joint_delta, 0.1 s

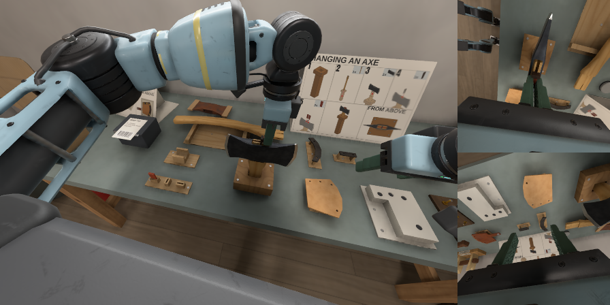R joints 127 58 -84 137 79 -90 76, 434 -223 218, 49 1 -87, -3 100 -1, 64. L joints 124 11 -87 84 100 -96 -14, 492 0 194, -2 -1 -100, 100 3 -2, 4. Torso joints 433. Base. Head 15 48. Camera 175 20 481, 64 17 -75, 25 -97 0

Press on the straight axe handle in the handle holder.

R500499500497500500498500 L488500493502491508499496
